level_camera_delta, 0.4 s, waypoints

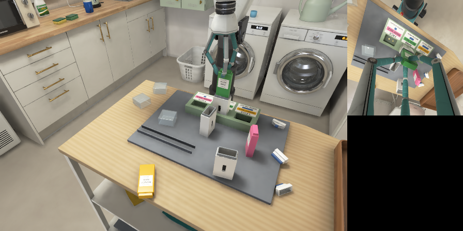R 165 379 694, 6 100 -4, 86 -7 -50, 19, tips 0 -14 197, 14 9 198, -14 9 199. Base. Camera 601, -2 64 77, 100 3 0

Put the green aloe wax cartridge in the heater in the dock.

R500553500500500500485t500511497i469489486m529491489
